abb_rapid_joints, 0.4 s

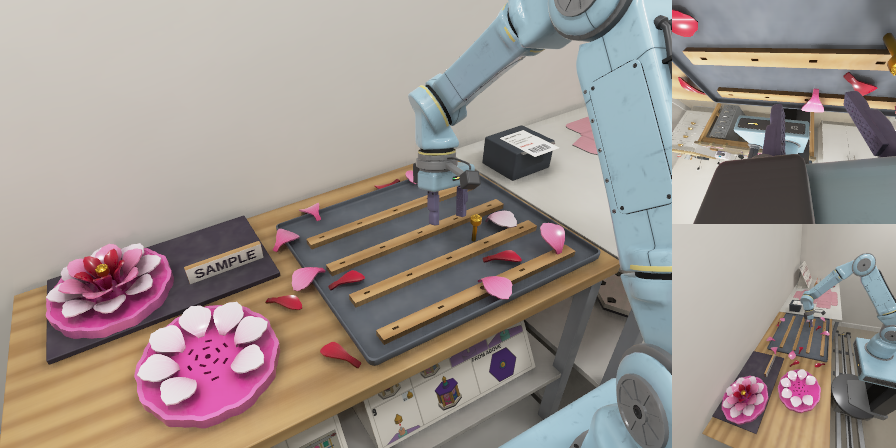R joints 22 37 20 101 -25 71 -30, 521 -47 118, -27 15 -95, 14 -97 -20, 60. Torso joints 531. Base. Camera -27 386 615, 74 -32 -59, -45 -89 -8
MoveAbsJ [22.5,37.3,20.2,100.7,-24.9,71.2,-30.4], vmax, fine, tool0;
g_MoveTo 59.8;
Set_torso [530.7];
Set_base [0.0,0.0,0.0];

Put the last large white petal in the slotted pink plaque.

MoveAbsJ [31.2,37.8,18.3,100.5,-28.1,62.7,-41.4], vmax, fine, tool0;
Set_base [0.0,-0.1,0.0];
